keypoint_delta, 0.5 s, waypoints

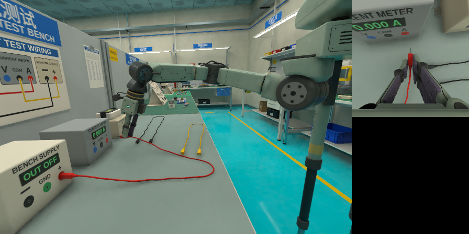R -207 196 621, -34 94 7, 18 -1 98, 11. Base. Camera 265, -1 22 98, 100 5 0

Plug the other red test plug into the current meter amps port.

R490510503500499499491499479 B499499500
